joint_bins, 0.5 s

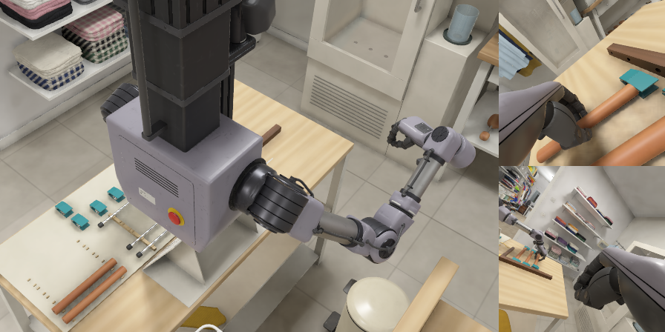R joints 39 27 88 87 -90 -49, 602 -250 1143, 17 47 -87, 30 81 50, 0, tips 13 40 124, 21 50 125, 5 49 125, -12 41 60, -27 39 55. L joints 20 15 68 19 -52 -9, 587 394 817, 0 1 -100, -100 3 0, 18, tips 15 -30 124, 22 -64 125, 5 -63 125, -12 -43 56, -28 -40 51. Torso joints 533. Base. Camera -594 -583 2231, 56 39 -73, 62 -79 5

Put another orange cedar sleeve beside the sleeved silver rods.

128 128 128 128 128 128 0 128 128 128 128 128 128 128 128 128 128 128 128 128 128 128 126 121 133 119 126 133 8 128 128 128 128 128 128 128 128 128 128 128 128 128 128 128 128 128 128 128
